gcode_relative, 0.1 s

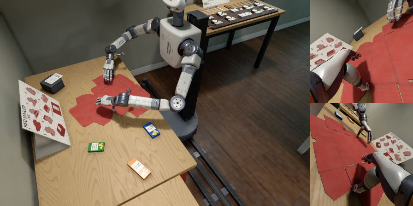R 512 -192 30, 16 26 -95, 49 82 30, 96, tips 16 -7 123, 21 106 124, 4 106 125, -13 107 122, -28 104 102. L 649 97 33, 20 -29 -94, -54 76 -35, 96, tips 12 10 122, 21 -106 124, 4 -106 125, -13 -107 122, -28 -104 102. Base. Camera 803 1122 1041, -32 -63 -71, -88 47 -1

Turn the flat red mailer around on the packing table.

T1 G91 G1 X-14.2 Y9.1 Z0.0 A-0.3 B0.2 C2.3 S96.0
T2 G91 G1 X9.8 Y-2.2 Z0.4 A-0.1 B0.0 C0.9 S96.0
